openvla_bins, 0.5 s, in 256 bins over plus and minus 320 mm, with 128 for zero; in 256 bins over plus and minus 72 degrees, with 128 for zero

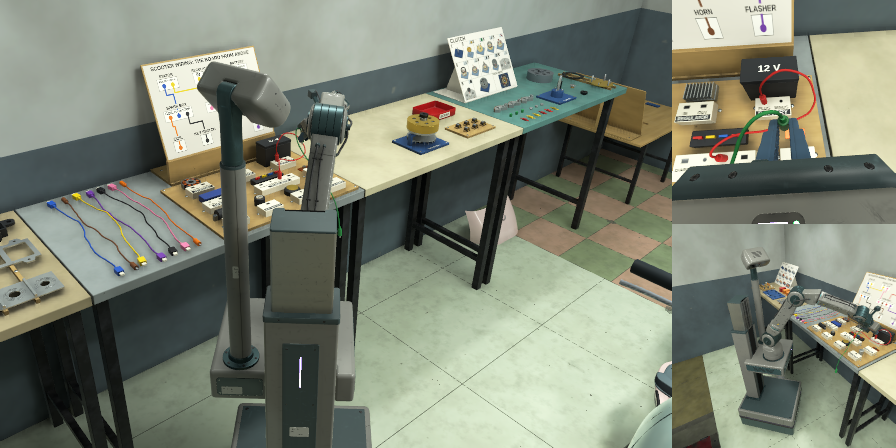R -107 -289 2107, -47 33 81, 74 -35 57, 12. Base. Camera 1808, 4 -86 -50

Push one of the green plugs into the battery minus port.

107 137 157 128 127 130 0 128 128 128
